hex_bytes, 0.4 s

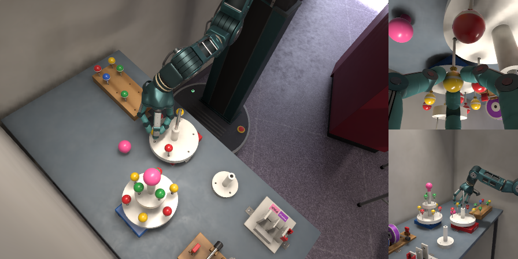R 1 778 405, -1 87 -50, 89 -22 -39, 22, tips 0 -19 152, 16 9 153, -17 10 152. Camera 913, 14 87 47, 99 -15 0

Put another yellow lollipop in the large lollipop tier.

81F7E9832800800800F3B800800800800800800800800800
